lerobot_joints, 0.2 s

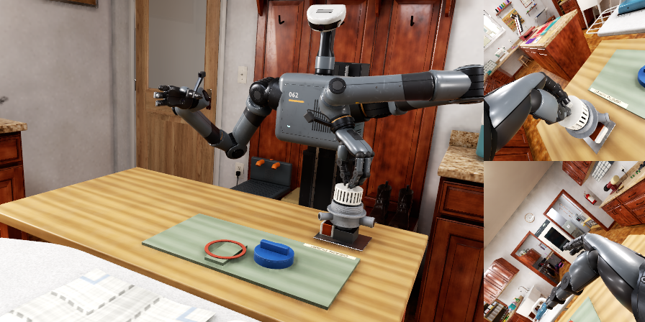R joints -13 30 28 131 -103 36 -120, 494 -260 337, 57 82 5, 81 -58 8, 96, tips 17 -13 122, 29 106 123, 6 107 125, -18 107 121. L joints 82 89 -74 131 -108 105 -51, 415 266 162, 4 -1 -100, -32 -95 0, 1, tips 17 -40 123, 25 -60 124, 6 -55 124, -13 -42 57. Torso joints 646. Base. Camera 1419 617 455, -80 -55 -24, -58 81 6
{"right_j1.pos": -12.6, "right_j2.pos": 30.4, "right_j3.pos": 27.7, "right_j4.pos": 130.8, "right_j5.pos": -103.5, "right_j6.pos": 35.5, "right_j7.pos": -119.7, "right_grip.pos": 100, "right_thumb_x.pos": 16.9, "right_thumb_y.pos": -12.7, "right_thumb_z.pos": 121.9, "right_index_x.pos": 29.1, "right_index_y.pos": 106.0, "right_index_z.pos": 123.5, "right_middle_x.pos": 5.6, "right_middle_y.pos": 107.0, "right_middle_z.pos": 124.6, "right_ring_x.pos": -18.0, "right_ring_y.pos": 106.8, "right_ring_z.pos": 121.1, "left_j1.pos": 81.9, "left_j2.pos": 89.2, "left_j3.pos": -74.4, "left_j4.pos": 131.2, "left_j5.pos": -107.8, "left_j6.pos": 105.4, "left_j7.pos": -50.8, "left_grip.pos": 1, "left_thumb_x.pos": 16.9, "left_thumb_y.pos": -40.4, "left_thumb_z.pos": 122.8, "left_index_x.pos": 24.7, "left_index_y.pos": -59.9, "left_index_z.pos": 124.3, "left_middle_x.pos": 5.6, "left_middle_y.pos": -54.8, "left_middle_z.pos": 124.3, "left_ring_x.pos": -13.5, "left_ring_y.pos": -42.1, "left_ring_z.pos": 56.6, "t1.pos": 646.3, "forward.pos": 0.0, "left.pos": 0.0, "turn_left.pos": 0.0}

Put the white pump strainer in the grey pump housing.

{"right_j1.pos": -12.6, "right_j2.pos": 30.4, "right_j3.pos": 27.7, "right_j4.pos": 130.8, "right_j5.pos": -103.5, "right_j6.pos": 35.5, "right_j7.pos": -119.7, "right_grip.pos": 100, "right_thumb_x.pos": 16.8, "right_thumb_y.pos": -12.7, "right_thumb_z.pos": 121.9, "right_index_x.pos": 29.1, "right_index_y.pos": 105.9, "right_index_z.pos": 123.5, "right_middle_x.pos": 5.6, "right_middle_y.pos": 107.0, "right_middle_z.pos": 124.6, "right_ring_x.pos": -18.0, "right_ring_y.pos": 106.8, "right_ring_z.pos": 121.1, "left_j1.pos": 81.8, "left_j2.pos": 89.0, "left_j3.pos": -74.5, "left_j4.pos": 131.2, "left_j5.pos": -107.9, "left_j6.pos": 105.3, "left_j7.pos": -50.6, "left_grip.pos": 0, "left_thumb_x.pos": 19.1, "left_thumb_y.pos": -60.5, "left_thumb_z.pos": 113.9, "left_index_x.pos": 23.7, "left_index_y.pos": -50.5, "left_index_z.pos": 121.2, "left_middle_x.pos": 5.6, "left_middle_y.pos": -43.7, "left_middle_z.pos": 118.4, "left_ring_x.pos": -13.3, "left_ring_y.pos": -41.3, "left_ring_z.pos": 57.1, "t1.pos": 646.3, "forward.pos": 0.0, "left.pos": 0.0, "turn_left.pos": 0.0}
